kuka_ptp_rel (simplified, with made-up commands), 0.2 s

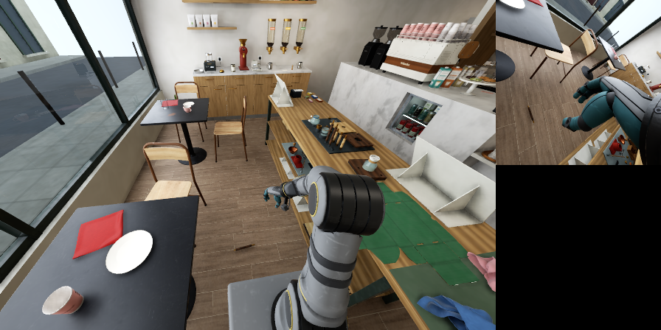R joints 11 15 -7 125 65 34 -106, 450 -28 954, 0 0 -100, 82 57 0, 41, tips 13 12 104, 20 66 105, 5 67 105. Torso joints 590. Base. Head -9 41. Camera 23 146 1571, 74 -11 -66, -15 -99 0

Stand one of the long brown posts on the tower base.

GRIP(41.6)
SET_base({forward 43.9, left -0.9, turn_left -0.08})
